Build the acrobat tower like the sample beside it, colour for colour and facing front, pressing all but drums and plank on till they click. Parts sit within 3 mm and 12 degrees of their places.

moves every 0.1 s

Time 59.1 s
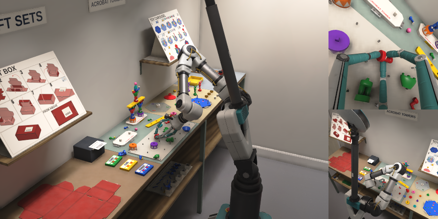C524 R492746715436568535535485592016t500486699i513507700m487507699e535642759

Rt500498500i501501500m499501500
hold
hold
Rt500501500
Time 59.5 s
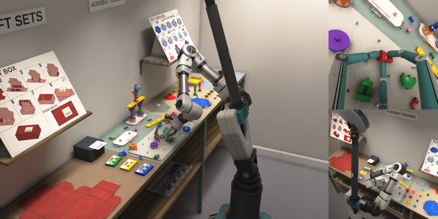C524 R492747716436568535535485592019t500484699i513508700m486508699e535642759

Rt500500499i501500500
Rt500499500
hold
Rt500499501
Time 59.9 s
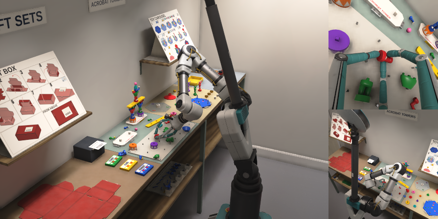C524 R492747716436568535535485592020t500484699i514508700m486508699e535642759

hold
hold
hold
hold
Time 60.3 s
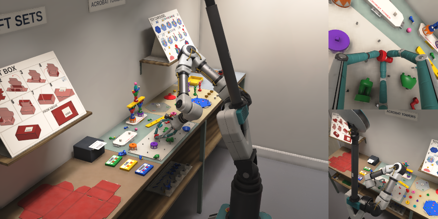C524 R492747716436568535535485592020t500483700i514508700m486508699e535642759

R503496497
R506492496
R510489494
R512486494500501500500t500498500i502501500m498502500
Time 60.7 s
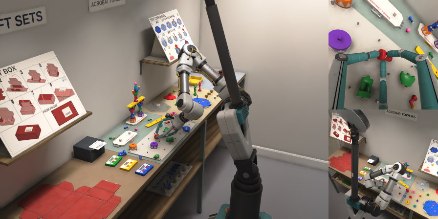C524 R494745715436568535535485592020t500483700i514508700m486508699e536641759

R514485498499502499500t500493500i506504500m493504500
R516484505498504497500
R518484521497508495500m496502500e528494532
R519485536495512492500e540498548
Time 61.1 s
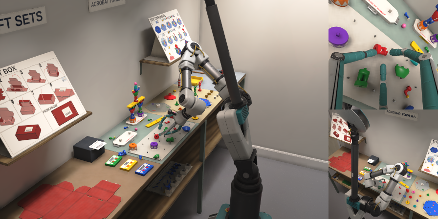C524 R498740717440571537540486591034t500476700i520512700m479512700e540639762

R518486551494516490500e551504561
R517489561493518489500e558513567
R516491567494520488500e560518565
R514493570495521488500e559521559
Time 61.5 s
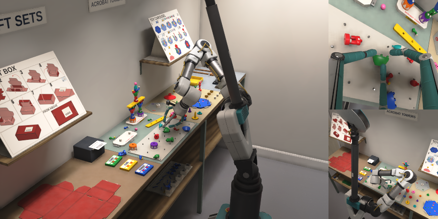C524 R504738736456579542554487583035t500476700i520512700m479512700e556640781

R514494571496522488500e555523550
R513495572497522488500e551524543
R512497572498522489500e545525536
R511500571499522489500e537524529
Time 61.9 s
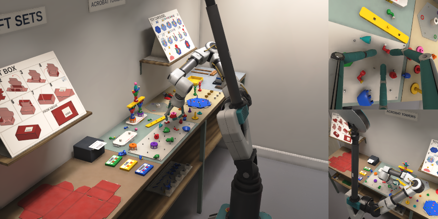C524 R510737759476585546570482569035t500476700i520512700m479512700e572647795

R510504566500520491500e531521523
R509507558501517492500
R507509545502513494500
R504510533
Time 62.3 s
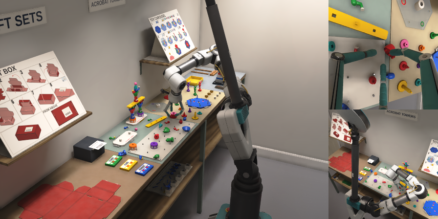C524 R513740777492587549579476556035t500476700i520512700m479512700e580653801

R502508519501505498500
hold
hold
hold
hold
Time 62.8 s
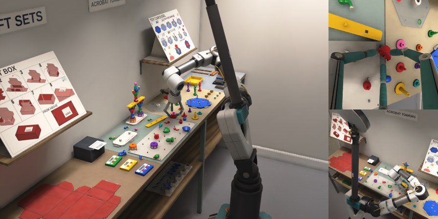C524 R514742781494587550581475553035t500476700i520512700m479512700e581655802

R500506503501499500500e501512506
R499512507e502520510
R499517510e503522511
R499517510e502520509
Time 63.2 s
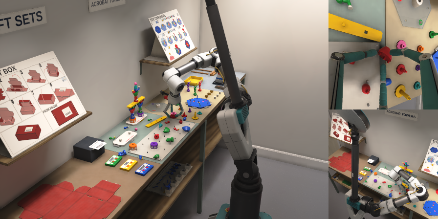C524 R513745782494586550580474554035t500476700i520512700m479512700e581659804

R499512507e503514507
Re501509504
hold
Rt500502500i497498500m503499500
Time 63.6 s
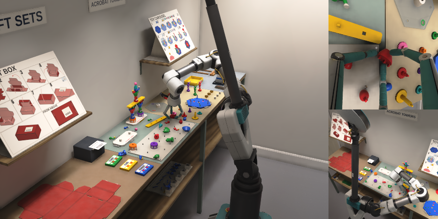C524 R513747784494586550580474554034t500477699i520512700m479512700e582661805

Rt500504500i495497500m504497500
Rt500504500i495497500m504497500
Rt500504501i495497500m504497500
Rt500501500i497498499m503498499
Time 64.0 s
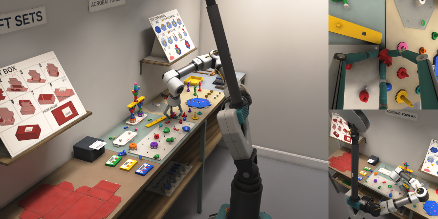C524 R513748784494586550580474554026t500481700i516510701m482510700e582662805

Rt500505498i491495496m508496497
R501500499500500500500t500506497i490494496m510495496
Rt500505498i492496497m507496497
Rt500503499i494497498m505498498
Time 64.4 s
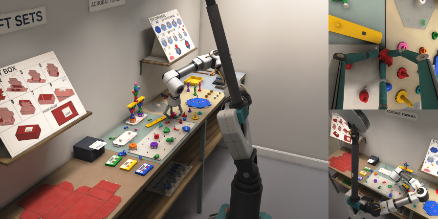C524 R513748784494586550580474554023t500482698i516509700m484508699e582662805

Ri493497498m505499499
Ri492496498
hold
hold
R500495499i492495497
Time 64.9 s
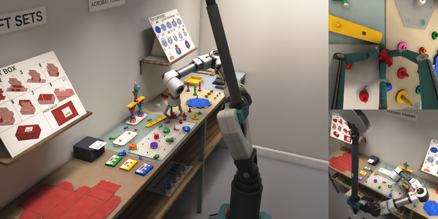C524 R513748784494586550580474554024t500482698i516509700m484509699e582662805

R500490498t500503499
R500484493500500501500i491495497m506499498
R501480484
R501479469501501502500e484484488
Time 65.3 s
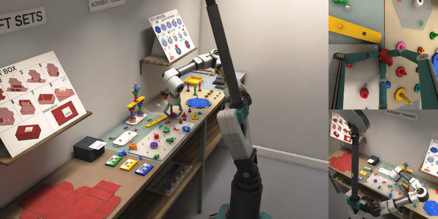C524 R513745783493586550580475554023t500482698i516509699m484508699e582660805

R500481452502501502500i492496498m504500500e470477481
R500484437502501503500
R500488427503501503500
R501491422502502503500t500502500m506499498
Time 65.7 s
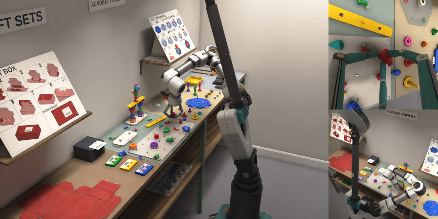C524 R513740767491585552582476553024t500482698i516509700m484509700e570653797

R501494419502502503500e437477450
R501497418502502504500
R501500419502501504500m504500499
R501503422502501504500
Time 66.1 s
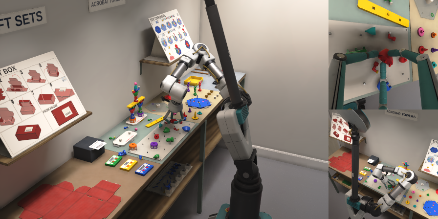C524 R512738743489583554583478551024t500482699i516509700m484509699e550645780

R501508430502501503500
R501512444e458501449
R502516459500501502500e470503462
R502518476e480507476
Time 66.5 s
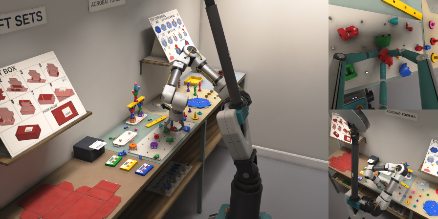C524 R512741725487582556584479549024t500482699i516509700m484509699e536644763

R502518488t500502500i494496498m503500500e487509489
R501514495t500501500i498499499m501500500e492509497
R500508498500500500500t500499500i501500500m500500499e495508501
Ri501501500m499501500e498504501
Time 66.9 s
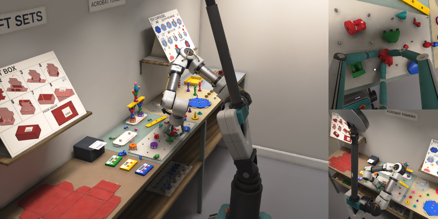C524 R512746722487582556585480549025t500481699i517509700m483509699e532646759

Rt500498500i501501500
Rm499501500
R501499499t500500499
Rt500501500i501501500
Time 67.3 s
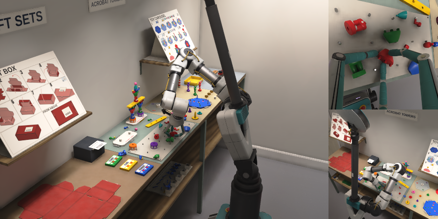C524 R512746722487582556585480549028t500480699i518510700m482510699e532646759

Rt500499500m499500500
Rt500499501
hold
Rm500501500
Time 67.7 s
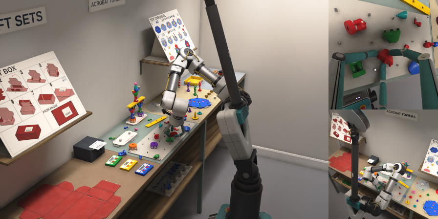C524 R512746722487582556585480549030t500479699i519511700m482510699e532646759

hold
R501498498t500499500
R501495496
R502491493
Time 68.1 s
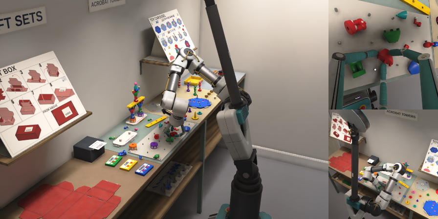C524 R512746722487582556585480549030t500478700i519511700m482511699e532646759

R502487491
R502484488t500497500i502501500m497501501
R501483486499500500500t500492500i507504500m492504501
R497482484497500499500m493504500
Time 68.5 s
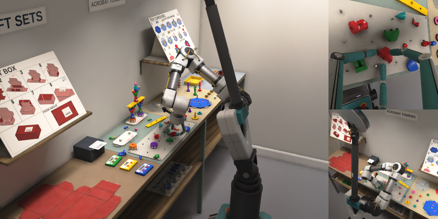C524 R513742719487582556585480549038t500474700i522512700m478512700e532644757

R491481480492500498500
R483482476488500497500
R475484473483500496500
R470486471480500495500
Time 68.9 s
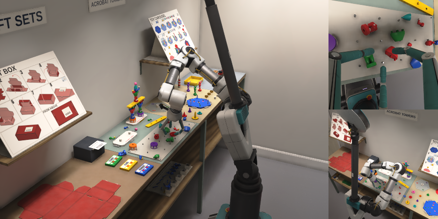C524 R509737712489588547584483551047t500470700i526515700m474515699e533645759

R466489471478500495500
R464491471477500495500
R463494472476500495500e497527521
R464497473477500495500
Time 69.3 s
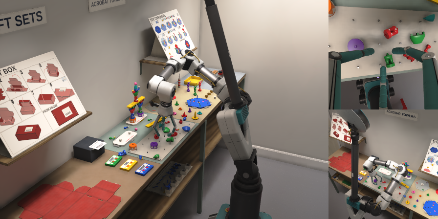C524 R498735702495597525584490554047t500470700i526515700m474515699e533651765

R466502476479500496500
R471507479482500496500
R478511484486500498500
R485513488490500498500
